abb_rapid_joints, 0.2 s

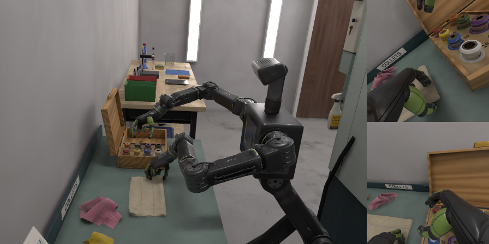R joints 102 60 -104 101 -91 31 -116, 567 -176 169, 6 67 -74, 100 -8 1, 56, tips 15 11 124, 23 83 125, 7 82 125, -10 40 66, -21 39 59. L joints 72 10 -87 98 -146 90 -90, 485 -60 15, 3 -5 -100, -100 -4 -2, 48, tips 15 -15 124, 24 -78 126, 6 -79 125, -10 -40 66, -21 -39 60. Torso joints 396. Base. Camera 484 1286 792, -7 -93 -35, -100 5 7
T_ROB_R: MoveAbsJ [101.9,59.7,-103.9,101.4,-91.1,31.5,-116.2], vmax, fine, tool0;
T_ROB_R: g_MoveTo 56.4;
T_ROB_R: Set_thumb [15.0,11.1,124.5];
T_ROB_R: Set_index [23.4,82.5,125.3];
T_ROB_R: Set_middle [6.5,82.4,125.3];
T_ROB_R: Set_ring [-9.6,40.3,65.8];
T_ROB_R: Set_little [-21.1,39.1,59.3];
T_ROB_L: MoveAbsJ [72.2,9.7,-86.5,98.2,-145.8,89.9,-90.0], vmax, fine, tool0;
T_ROB_L: g_MoveTo 48.2;
T_ROB_L: Set_thumb [14.9,-15.0,124.5];
T_ROB_L: Set_index [23.7,-77.8,125.6];
T_ROB_L: Set_middle [6.4,-78.7,125.1];
T_ROB_L: Set_ring [-9.9,-40.5,65.8];
T_ROB_L: Set_little [-21.4,-38.9,59.8];
Set_torso [396.3];
Set_base [0.0,0.0,0.0];

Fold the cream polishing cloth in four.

T_ROB_R: MoveAbsJ [101.9,59.6,-103.9,101.3,-91.0,31.5,-116.3], vmax, fine, tool0;
T_ROB_R: g_MoveTo 56.3;
T_ROB_R: Set_thumb [15.1,11.0,124.4];
T_ROB_R: Set_index [23.4,82.3,125.8];
T_ROB_R: Set_middle [6.5,82.5,125.2];
T_ROB_R: Set_ring [-9.6,40.4,65.8];
T_ROB_R: Set_little [-20.8,39.0,59.4];
T_ROB_L: MoveAbsJ [72.1,9.7,-86.6,97.2,-145.3,89.2,-90.6], vmax, fine, tool0;
T_ROB_L: g_MoveTo 40.6;
T_ROB_L: Set_thumb [14.9,-19.0,124.5];
T_ROB_L: Set_index [23.7,-72.8,125.6];
T_ROB_L: Set_middle [6.4,-73.7,125.1];
T_ROB_L: Set_ring [-9.9,-40.5,66.0];
T_ROB_L: Set_little [-20.9,-39.0,59.2];
Set_base [0.0,-0.1,0.0];
